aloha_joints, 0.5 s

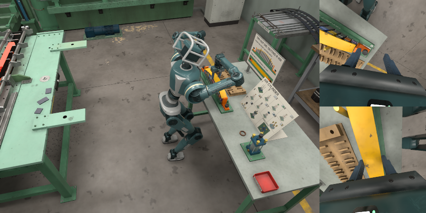R joints 116 11 -93 106 -66 86 4, 330 30 990, 2 -1 -100, -100 1 -2, 50. L joints 136 79 -94 132 -53 113 -99, 250 301 1061, -1 0 -100, -35 94 0, 66. Torso joints 308. Base. Camera -474 -1332 2229, 14 67 -73, 98 -22 -1
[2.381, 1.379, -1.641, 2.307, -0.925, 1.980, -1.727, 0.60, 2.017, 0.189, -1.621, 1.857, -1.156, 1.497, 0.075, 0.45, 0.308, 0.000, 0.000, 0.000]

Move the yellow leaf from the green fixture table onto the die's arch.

[2.382, 1.379, -1.641, 2.307, -0.924, 1.981, -1.727, 0.60, 2.019, 0.190, -1.617, 1.857, -1.153, 1.501, 0.075, 0.36, 0.308, 0.000, 0.000, 0.000]
